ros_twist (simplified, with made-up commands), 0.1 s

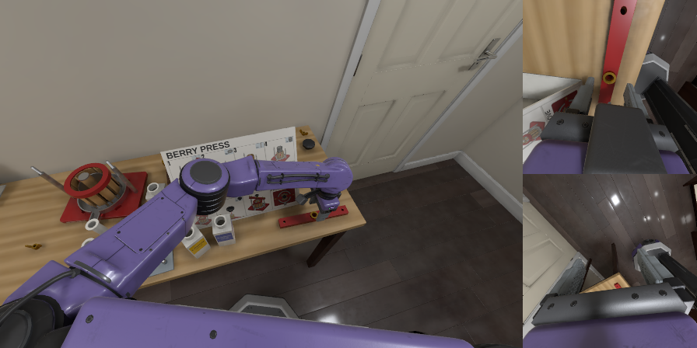R 450 -670 353, 0 0 -100, -100 6 0, 94. L 461 -153 70, 0 1 -100, -95 -31 0, 56. Base. Head 6 54. Camera 123 6 727, 58 6 -81, 10 -100 0

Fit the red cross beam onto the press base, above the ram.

right_twist: {linear: {x: 0.000, y: 0.000, z: 0.000}, angular: {x: 0.00, y: 0.00, z: 0.00}}
right_gripper: {position: 0.094}
left_twist: {linear: {x: 0.000, y: 0.000, z: 0.000}, angular: {x: 0.00, y: 0.00, z: 0.00}}
left_gripper: {position: 0.056}
cmd_vel: {linear: {x: 0.000, y: 0.000}, angular: {z: 0.00}}
head: {pan: 0.00, tilt: 0.00}
